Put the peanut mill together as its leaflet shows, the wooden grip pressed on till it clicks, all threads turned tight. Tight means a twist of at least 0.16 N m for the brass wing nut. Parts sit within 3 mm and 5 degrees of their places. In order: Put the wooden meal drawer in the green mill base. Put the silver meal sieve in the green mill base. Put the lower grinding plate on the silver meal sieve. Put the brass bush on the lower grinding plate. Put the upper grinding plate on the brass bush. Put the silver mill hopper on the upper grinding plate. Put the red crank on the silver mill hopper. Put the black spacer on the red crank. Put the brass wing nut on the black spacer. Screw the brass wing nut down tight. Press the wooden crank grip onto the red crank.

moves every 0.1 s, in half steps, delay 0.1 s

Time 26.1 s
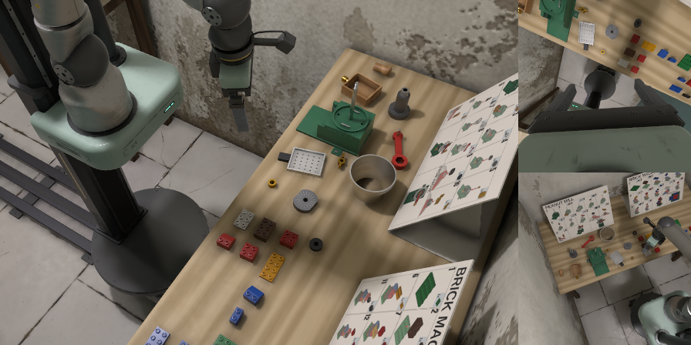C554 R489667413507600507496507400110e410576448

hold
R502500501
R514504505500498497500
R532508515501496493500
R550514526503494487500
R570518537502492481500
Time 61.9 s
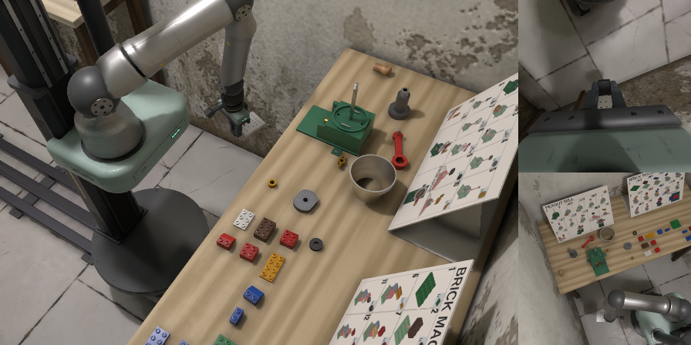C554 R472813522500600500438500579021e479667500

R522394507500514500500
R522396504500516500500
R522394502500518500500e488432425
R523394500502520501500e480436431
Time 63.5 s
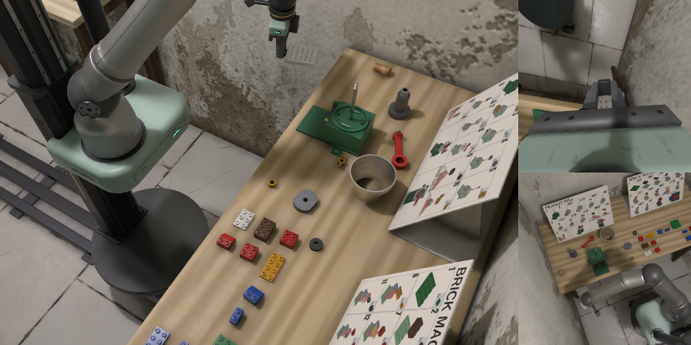C554 R512731522499600500527500596021e467627458

R588542462501520498500e542544495
R574548466500514497500
R544544479500508497500
R519538489
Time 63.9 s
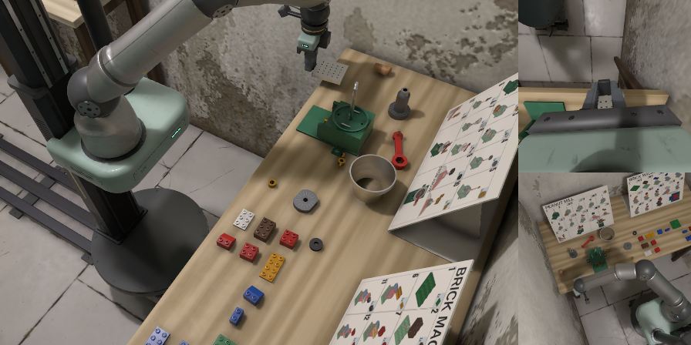C554 R532739514500600500543500590021e476637457

R506524499
R502512501
hold
R498502499
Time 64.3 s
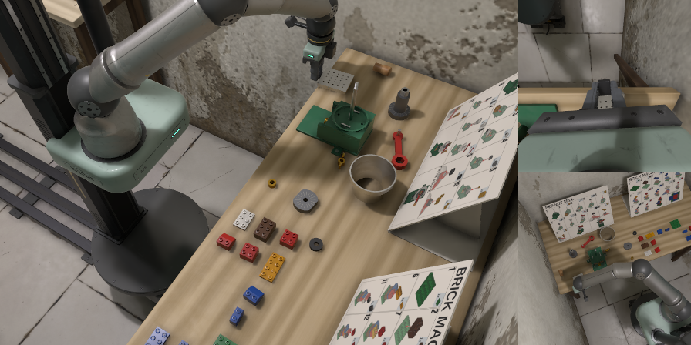C554 R534744513500600500544499590021e479640457

hold
R500500500
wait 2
R500500500500500500519
hold
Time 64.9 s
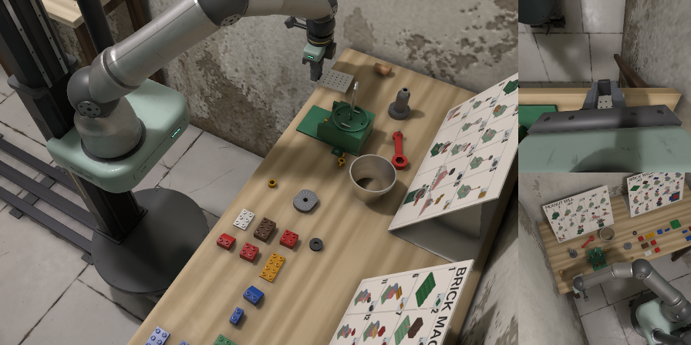C554 R534745513500600500544499590021e479640457

hold
hold
R500500500498500499500
R500500500493500489500
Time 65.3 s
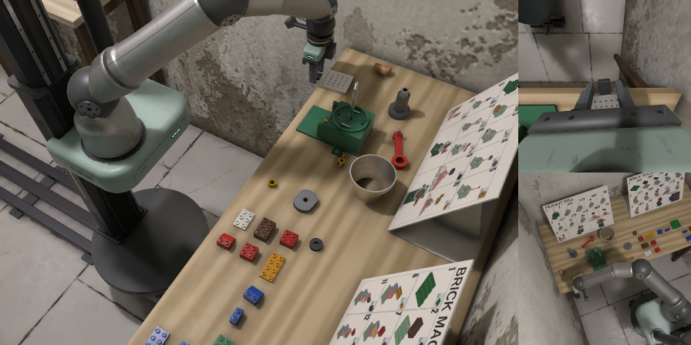C554 R534745512501600500544499590040e479640457

R499500502488498476500
R499500502483498464500
R500500500477498454500
R500498500475498450500
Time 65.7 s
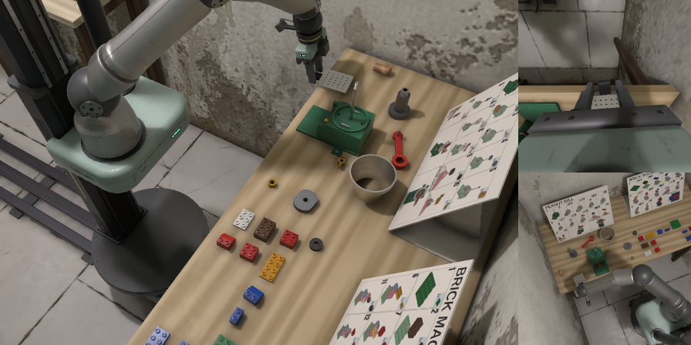C554 R534745512522597490543500590040e474635464

R500498500476500449500
R500498500476500449500
R500498500475500450500
R501498498474500449500e470522591
